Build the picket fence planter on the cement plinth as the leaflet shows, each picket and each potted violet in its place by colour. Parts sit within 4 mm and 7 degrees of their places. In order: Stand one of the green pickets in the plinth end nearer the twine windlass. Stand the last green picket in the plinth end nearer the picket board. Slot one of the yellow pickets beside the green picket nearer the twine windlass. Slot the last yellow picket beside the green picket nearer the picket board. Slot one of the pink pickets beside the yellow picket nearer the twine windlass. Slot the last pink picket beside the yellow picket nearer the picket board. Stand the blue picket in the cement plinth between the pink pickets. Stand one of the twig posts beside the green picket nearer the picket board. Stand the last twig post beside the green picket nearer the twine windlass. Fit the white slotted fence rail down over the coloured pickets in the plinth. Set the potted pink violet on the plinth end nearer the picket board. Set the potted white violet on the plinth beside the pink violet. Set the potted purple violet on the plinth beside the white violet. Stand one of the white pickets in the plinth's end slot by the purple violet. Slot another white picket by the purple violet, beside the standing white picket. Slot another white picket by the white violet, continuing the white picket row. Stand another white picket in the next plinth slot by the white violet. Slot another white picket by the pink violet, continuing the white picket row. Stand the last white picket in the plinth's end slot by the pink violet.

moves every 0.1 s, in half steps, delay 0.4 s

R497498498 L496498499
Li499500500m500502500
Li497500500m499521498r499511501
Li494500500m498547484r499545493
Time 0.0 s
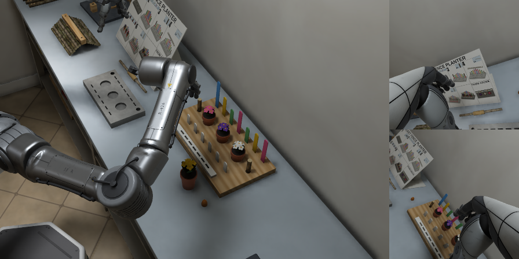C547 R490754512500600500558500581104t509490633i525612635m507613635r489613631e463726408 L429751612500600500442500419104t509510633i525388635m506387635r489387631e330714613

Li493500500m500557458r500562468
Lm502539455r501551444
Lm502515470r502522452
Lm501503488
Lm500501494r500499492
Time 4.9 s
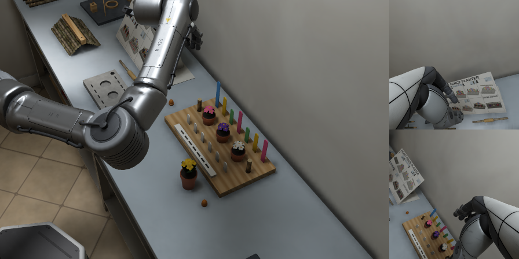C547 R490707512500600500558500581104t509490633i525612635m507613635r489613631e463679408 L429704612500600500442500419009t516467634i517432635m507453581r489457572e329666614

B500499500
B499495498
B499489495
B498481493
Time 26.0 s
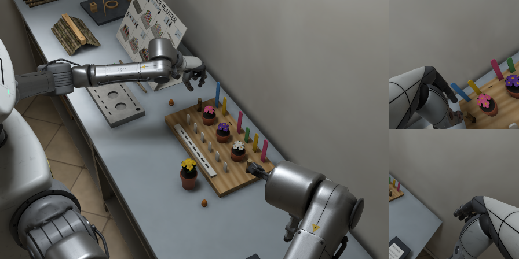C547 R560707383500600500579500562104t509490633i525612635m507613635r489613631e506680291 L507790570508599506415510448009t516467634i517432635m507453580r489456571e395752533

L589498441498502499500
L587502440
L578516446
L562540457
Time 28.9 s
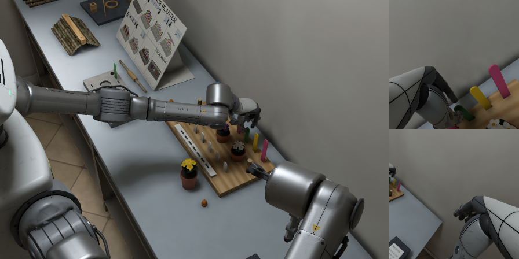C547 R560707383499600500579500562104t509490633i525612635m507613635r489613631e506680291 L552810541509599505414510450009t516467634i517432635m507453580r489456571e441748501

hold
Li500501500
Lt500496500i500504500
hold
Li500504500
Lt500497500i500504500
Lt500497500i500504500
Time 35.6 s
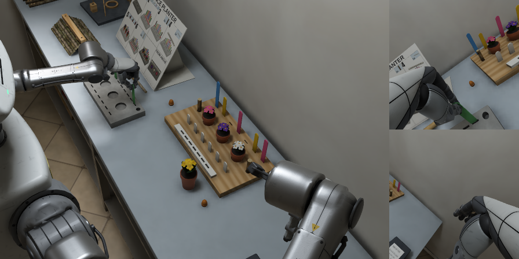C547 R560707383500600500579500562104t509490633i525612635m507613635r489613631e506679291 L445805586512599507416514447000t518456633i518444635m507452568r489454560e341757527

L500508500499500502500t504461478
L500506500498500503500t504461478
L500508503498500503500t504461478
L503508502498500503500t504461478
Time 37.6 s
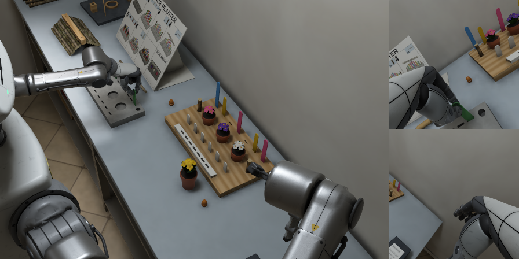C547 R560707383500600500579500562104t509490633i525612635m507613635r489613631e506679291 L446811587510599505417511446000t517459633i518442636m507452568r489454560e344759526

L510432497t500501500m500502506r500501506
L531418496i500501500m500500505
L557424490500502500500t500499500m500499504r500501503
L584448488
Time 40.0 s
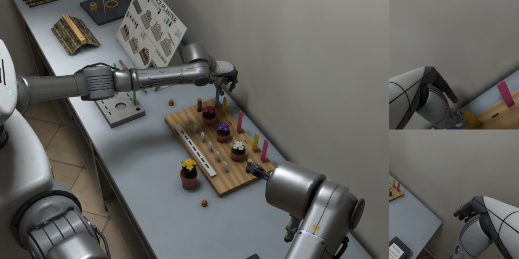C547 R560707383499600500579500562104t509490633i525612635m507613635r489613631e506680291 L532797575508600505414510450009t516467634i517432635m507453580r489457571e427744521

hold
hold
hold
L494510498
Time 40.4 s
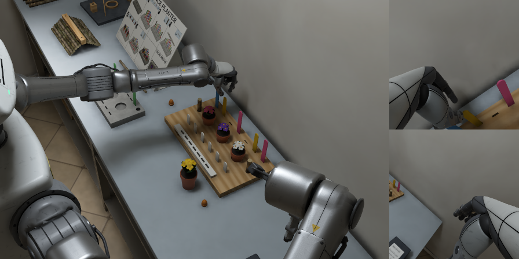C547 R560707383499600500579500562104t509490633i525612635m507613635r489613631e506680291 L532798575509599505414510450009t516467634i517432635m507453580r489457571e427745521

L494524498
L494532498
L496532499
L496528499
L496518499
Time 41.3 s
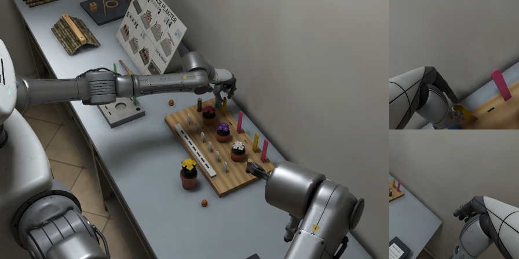C547 R560707383499600500579500562104t509490633i525612635m507613635r489613631e506680291 L532806575509599505414510450009t516467634i517432635m507453580r489457571e429746518

hold
hold
L494496498
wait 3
Lt501497500i500503500
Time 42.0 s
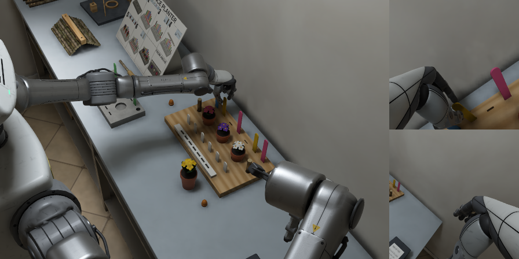C547 R560707383499600500579500562104t509490633i525612635m507613635r489613631e506680291 L532807575509599505414510450009t516467634i517432635m507453580r489457571e430746517

Lt501496500i500504500
Lt501496500i500504500
Lt500496500i500504500
Lt501496500i501504500
Lt501496500i501505500
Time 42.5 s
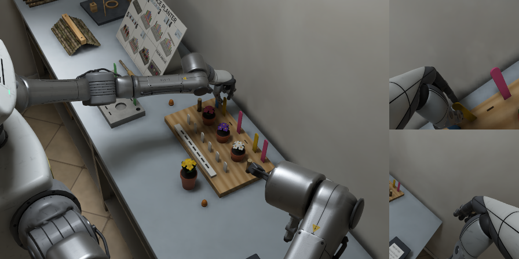C547 R560707383499600500579500562104t509490633i525612635m507613635r489613631e506680291 L532807575509599505414510450006t516465634i517433635m507453580r489457571e429746517

Lt501496500i501505500
Lt500496500i500505500
Lt500498500
Lt502485494i503516493m500500499r500500499
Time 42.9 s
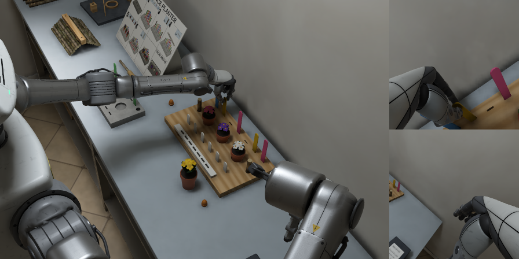C547 R560707383499600500579500562104t509490633i525612635m507613635r489613631e506680291 L532807575509599505414510450000t517460634i517438635m507453580r489457571e429746517

Lt504469485i507531483m500500496r500500497
Lt506458474i509540472
L496488499t506460476m500500497r500500497
L496474499t505459476i509540473m500500497r500500497
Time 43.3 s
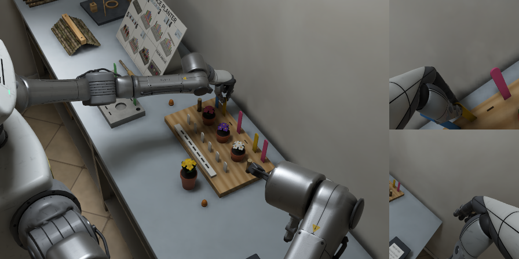C547 R560707383499600500579500562104t509490633i525612635m507613635r489613631e506680291 L532807575509599505414510450000t517458635i518442636m507453580r489457571e429746517

L496460499t505460477m500500497r500500497
L495450496t505461476m500500497r500500497e491484518
L495436496t505461476i509541472m500500497r500499497
L496416499t505461476m500500497r500499497
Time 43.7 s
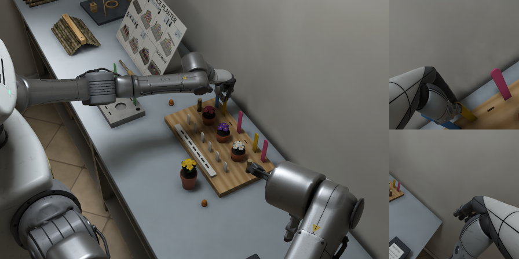C547 R560707383499600500579500562104t509490633i525612635m507613635r489613631e506680291 L532806575509599506414510450000t518455633i518443635m507453575r489457567e429746518

L496400502t505461477m500500497
L496392499t505461477i509542472m500499497r500499498
L484396505t505461477
L462410514t505461477r500498499
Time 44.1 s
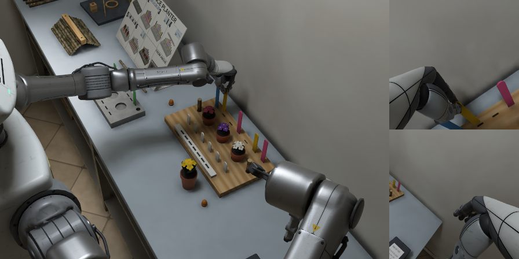C547 R560707383499600500579500562104t509490633i525612635m507613635r489613631e506680291 L532794575509599506414511450000t518455633i518442635m507453571r489456563e425744522

L435436527t504462477
L411466536t504462477
L400488540t504462477
L396496542t504462477e416508532
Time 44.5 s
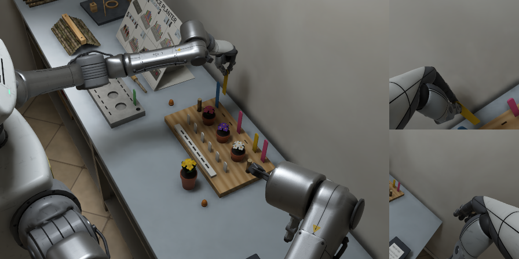C547 R560707383499600500579500562104t509490633i525612635m507613635r489613631e506680291 L530772576509599506414511450000t518454633i518442635m507452568r489455561e422739528

L396498542t504462477e414504528
L397500541t504462477e416504522
L397500541t504462477e420502517
L396502542t504462477e419498515
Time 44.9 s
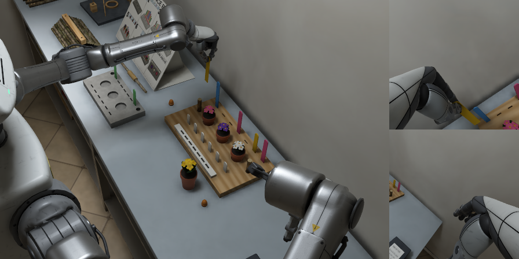C547 R560707383499600500579500562104t509490633i525612635m507613635r489613631e506680291 L512765583509599506414511450000t518455633i518442635m507452568r489454561e407740536

L396500542t504462477
L396500542t504462477
L397498541498498499500t504462477
L398498539t504462477
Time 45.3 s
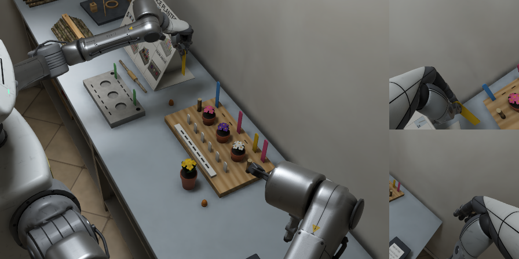C547 R560707383499600500579500562104t509490633i525612635m507613635r489613631e506680291 L490765592509599506414511450000t518454633i518442635m507452568r489454561e388741541

L398500539t504462477
L399500542t504462477
L400502540t504462477
L401510539t504462477i509542471
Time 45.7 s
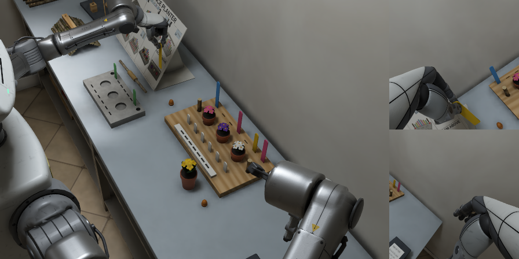C547 R560707383499600500579500562104t509490633i525612635m507613635r489613631e506680291 L468766601510599506415511449000t518454633i518442635m507452568r489454561e369740543

L405526537t504462477
L412544534t504462477
L427564528t504462477
L442582521500498500500t504462477
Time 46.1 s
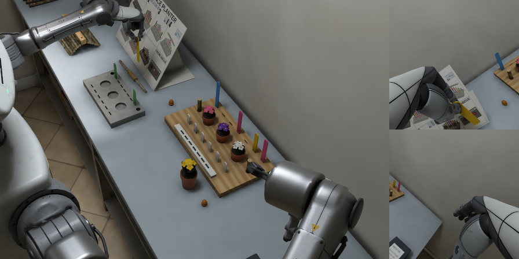C547 R560707383499600500579500562104t509490633i525612635m507613635r489613631e506680291 L447766610510599506415511449000t518454633i518442635m507452568r489454561e353736543

L459592515t504462477
L477594508t504462477
L489582502t504462477
L496560499t504462477
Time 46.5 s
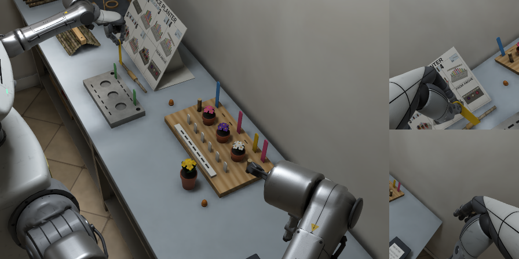C547 R560707383500600500579500562104t509490633i525612635m507613635r489613631e506679291 L430778617510599505415511449000t518455633i518442635m507452568r489454561e343737540

L497534498t504462478
Lt504462478
L497500498502500501500t504462478
Lt504462478
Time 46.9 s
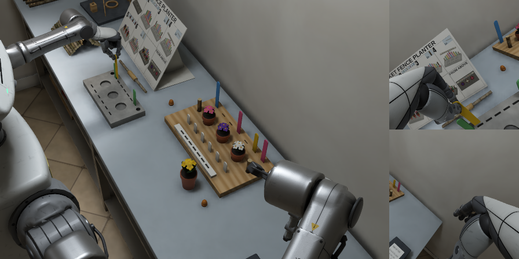C547 R560707383500600500579500562104t509490633i525612635m507613635r489613631e506679291 L425797619510599505415511448000t518455633i518442635m507452568r489454561e343744536

Lt503462478
Lt503462478
L501498498t503462478
L503498500t503462478
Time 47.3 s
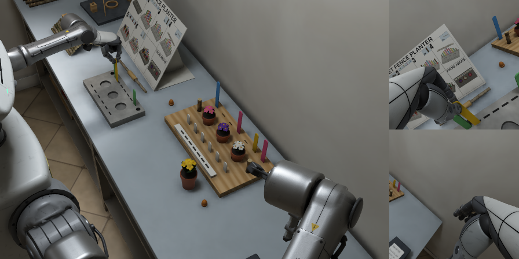C547 R560707383500600500579500562104t509490633i525612635m507613635r489613631e506679291 L425800618509599505415511449000t518455633i518442635m507452568r489454561e344746535

Lt503462478
Lt503462478i509543471
Lt503462478
Lt503462478
Lt503462478
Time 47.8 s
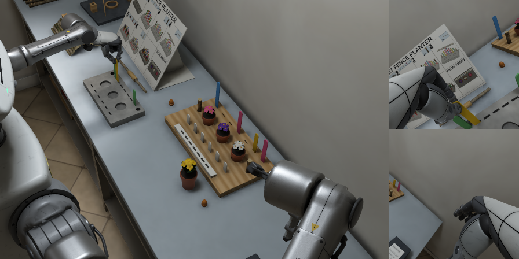C547 R560707383500600500579500562104t509490633i525612635m507613635r489613631e506679291 L426800619509599506415511449000t518455633i518442635m507452568r489454561e345746535

L496502495504498495500t503462478
L495506494507494490500t503462478
L494510495504496491500t503462478
L495510496t503462478
L498508499501500498500t503462478
L498508499t503462478
L498508499t503462478
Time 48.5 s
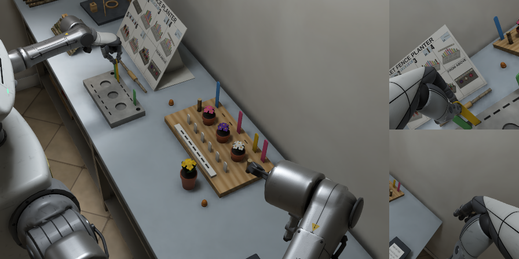C547 R560707383499600500579500562104t509490633i525612635m507613635r489613631e506679291 L425801618512599508416515447000t518454633i518442635m507452568r489454561e343748534

L500508500499498502500t503462478
L503508500498498503500t503463478
L503508500498500506500t503463478
L504508501498502506500t503463478i509543470
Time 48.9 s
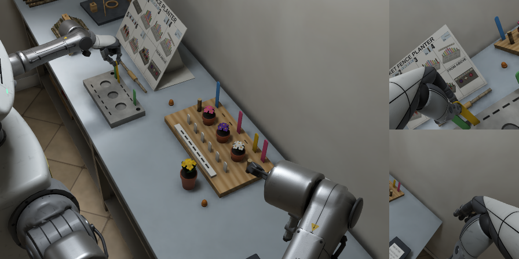C547 R560707383500600500579500562104t509490633i525612635m507613635r489613631e506679291 L425803618514599509417517447000t518454633i518442635m507452568r489454561e342749533

L504508501496500505500t503463478
L502506501t503463478
Lt503462478
Lt503463478
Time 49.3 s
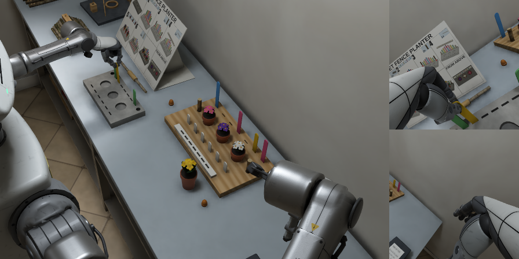C547 R560707383500600500579500562104t509490633i525612635m507613635r489613631e506679291 L425805618512599508417514446000t518455633i518442635m507452568r489454561e345750533

Lt503463478
Lt502466481i508540474
Lt500484493i503520491
L498500499t500500499i500499500
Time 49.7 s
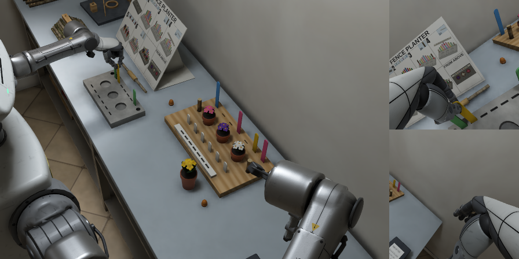C547 R560707383500600500579500562104t509490633i525612635m507613635r489613631e506679291 L426807619510599506417511446000t518455633i518442635m507452568r489454561e347750534

Lt500500499
Lt500499500
Lt500499500i499500499
Lt500501500i500499500
L498486499t499506500i499495500m500500502r500501502
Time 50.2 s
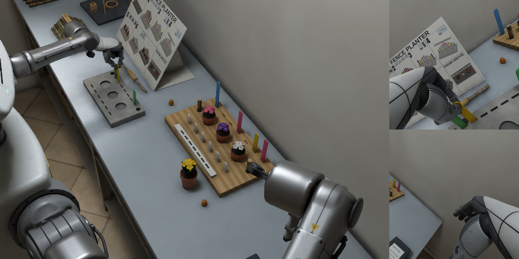C547 R560707383500600500579500562104t509490633i525612635m507613635r489613631e506679291 L426807619510599506417511446000t518456633i520442636m507452568r489454561e347750534

L498468499t498511500i499491499r500502505
L500452497t499508501i499493500m500501507r500501506
L500444497m500501504r500501506
L513432490m499501507r500501505
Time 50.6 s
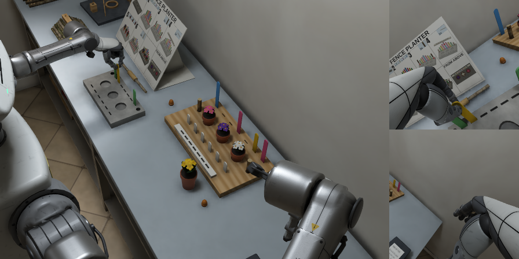C547 R560707383500600500579500562104t509490633i525612635m507613635r489613631e506679291 L426807619510599506417511446000t517457633i518439635m507452568r489454561e347750534

L534422475500502500500m499500506r500501504
L555434459
L576460445
L588484439m500500501
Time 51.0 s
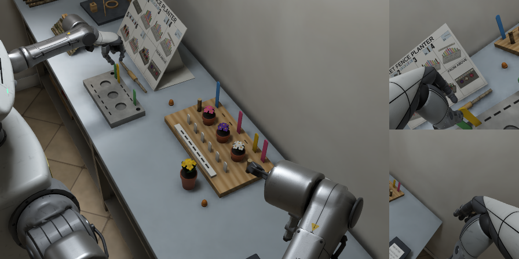C547 R560707383500600500579500562104t509490633i525612635m507613635r489613631e506679291 L426798619510599506417512446009t516467634i517431635m507453574r489455567e344746535

L591494438
L592500437
L592498437500502500500
L591498435
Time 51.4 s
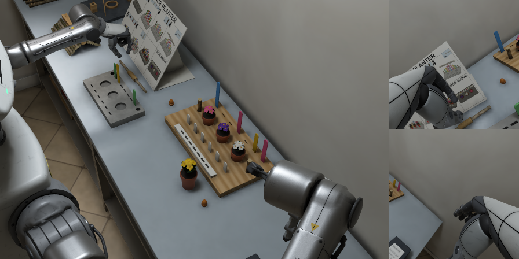C547 R560707383500600500579500562104t509490633i525612635m507613635r489613631e506679291 L438786611509599507416511447009t516467634i517431636m506453579r489456571e346745537

L591498435
L591498435
L589498437500502500500
L589498437
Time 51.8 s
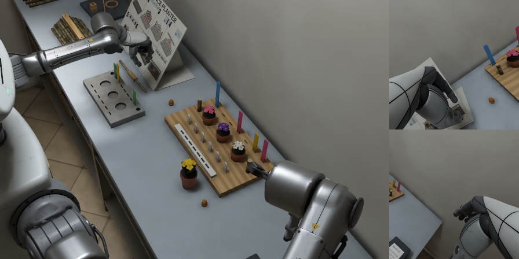C547 R560707383500600500579500562104t509490633i525612635m507613635r489613631e506679291 L458785598509599506416511447009t516467634i517431636m507453580r489456571e358751536

L589498437
L589498437498502499500
L591498438
L589498437
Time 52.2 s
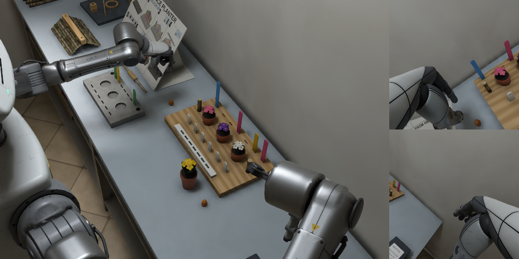C547 R560707383500600500579500562104t509490633i525612635m507613635r489613631e506679291 L478785584509599506416511447009t516467634i517431636m507453580r489456571e372755534

L589498437
L589498437501502498500
L589498437
L588498439e586484469
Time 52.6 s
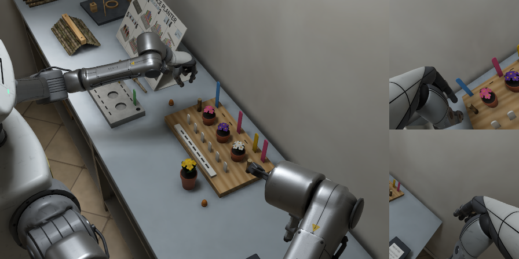C547 R560707383500600500579500562104t509490633i525612635m507613635r489613631e506679291 L498785570509599505415510448009t516467634i517431636m507453580r489456571e390758530

L588498439
L588498439500502500500
L589496437
L589498437
